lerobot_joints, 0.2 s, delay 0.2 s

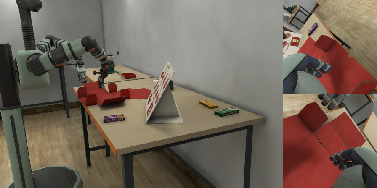R joints 113 18 54 92 25 -28 -93, 483 4 81, -1 -6 -100, -1 100 -6, 81, tips 13 -11 103, 18 89 104, 3 90 105, -11 90 102. L joints 132 54 49 128 34 -24 -98, 369 131 129, 0 0 -100, -1 100 0, 76, tips 13 6 104, 17 -80 107, 3 -85 105, -10 -84 102. Torso joints 657. Base. Camera -33 -1718 470, 42 87 -25, 90 -44 -5
{"right_j1.pos": 113.4, "right_j2.pos": 18.0, "right_j3.pos": 54.2, "right_j4.pos": 92.2, "right_j5.pos": 24.8, "right_j6.pos": -27.7, "right_j7.pos": -92.7, "right_grip.pos": 100, "right_thumb_x.pos": 12.7, "right_thumb_y.pos": -10.7, "right_thumb_z.pos": 103.2, "right_index_x.pos": 17.6, "right_index_y.pos": 89.4, "right_index_z.pos": 104.0, "right_middle_x.pos": 3.4, "right_middle_y.pos": 89.6, "right_middle_z.pos": 104.9, "right_ring_x.pos": -10.7, "right_ring_y.pos": 90.1, "right_ring_z.pos": 102.1, "left_j1.pos": 132.0, "left_j2.pos": 54.2, "left_j3.pos": 48.5, "left_j4.pos": 128.2, "left_j5.pos": 33.5, "left_j6.pos": -24.5, "left_j7.pos": -98.4, "left_grip.pos": 95, "left_thumb_x.pos": 13.0, "left_thumb_y.pos": 6.3, "left_thumb_z.pos": 104.3, "left_index_x.pos": 17.1, "left_index_y.pos": -80.3, "left_index_z.pos": 106.8, "left_middle_x.pos": 3.1, "left_middle_y.pos": -84.9, "left_middle_z.pos": 105.3, "left_ring_x.pos": -10.4, "left_ring_y.pos": -84.2, "left_ring_z.pos": 101.8, "t1.pos": 657.3, "forward.pos": 0.0, "left.pos": 0.0, "turn_left.pos": 0.0}

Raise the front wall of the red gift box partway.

{"right_j1.pos": 110.2, "right_j2.pos": 17.2, "right_j3.pos": 54.2, "right_j4.pos": 91.7, "right_j5.pos": 22.6, "right_j6.pos": -25.1, "right_j7.pos": -92.8, "right_grip.pos": 100, "right_thumb_x.pos": 12.4, "right_thumb_y.pos": -10.2, "right_thumb_z.pos": 103.1, "right_index_x.pos": 17.6, "right_index_y.pos": 89.4, "right_index_z.pos": 104.1, "right_middle_x.pos": 3.3, "right_middle_y.pos": 89.8, "right_middle_z.pos": 104.9, "right_ring_x.pos": -10.6, "right_ring_y.pos": 90.4, "right_ring_z.pos": 102.0, "left_j1.pos": 128.7, "left_j2.pos": 54.2, "left_j3.pos": 46.3, "left_j4.pos": 128.2, "left_j5.pos": 31.7, "left_j6.pos": -21.1, "left_j7.pos": -101.5, "left_grip.pos": 85, "left_thumb_x.pos": 13.0, "left_thumb_y.pos": 0.3, "left_thumb_z.pos": 104.3, "left_index_x.pos": 17.2, "left_index_y.pos": -87.0, "left_index_z.pos": 105.1, "left_middle_x.pos": 3.1, "left_middle_y.pos": -77.0, "left_middle_z.pos": 105.3, "left_ring_x.pos": -10.4, "left_ring_y.pos": -74.6, "left_ring_z.pos": 101.8, "t1.pos": 657.3, "forward.pos": 0.0, "left.pos": 0.0, "turn_left.pos": 0.0}
